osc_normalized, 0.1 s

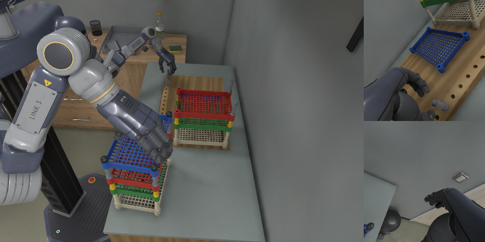R 561 -208 524, 0 0 -100, 100 0 0, 96, tips 15 -12 123, 21 106 124, 4 106 125, -13 107 122, -28 104 102. L 309 638 117, -1 0 -100, -100 10 1, 32, tips 15 -23 124, 23 -71 126, 7 -70 125, -10 -40 66, -21 -39 59. Base. Camera 733 -520 945, -19 68 -71, 95 30 4

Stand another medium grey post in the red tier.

[0.000, 0.000, 0.000, 0.000, 0.000, 0.000, -1.00, 0.000, 0.000, 0.000, 0.000, 0.000, 0.000, 0.000, 0.000, 0.000, 0.000, 0.000, 0.000, 0.000, 0.000, 0.000, 0.002, -0.008, -0.038, 0.000, 0.000, 0.000, 0.46, -0.001, -0.031, 0.000, 0.000, 0.038, 0.000, 0.000, 0.032, 0.000, 0.000, 0.000, 0.000, 0.000, 0.000, 0.000, 0.000, 0.000, 0.000]
